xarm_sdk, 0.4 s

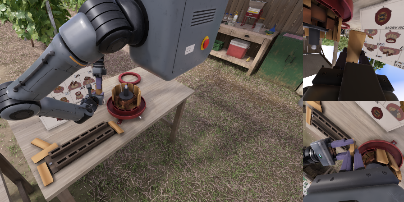R 447 73 1026, -24 24 -94, 67 -66 -34, 11. L 433 92 982, 67 -66 -34, 71 71 0, 39. Base. Camera -317 477 1610, 49 -60 -63, -73 -68 8
right.set_servo_cartesian([447.4, 73.2, 1025.9, -160.1, -0.4, 45.2])
right.set_gripper_position(98)
left.set_servo_cartesian([433.1, 91.8, 982.0, 179.7, 70.3, 134.8])
left.set_gripper_position(351)
base.move(0.0, 0.0, 0.0)

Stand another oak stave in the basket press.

right.set_servo_cartesian([447.2, 73.3, 1026.1, -160.0, -0.4, 45.3])
right.set_gripper_position(1)
left.set_servo_cartesian([433.4, 91.8, 982.0, 179.7, 70.3, 134.8])
left.set_gripper_position(583)
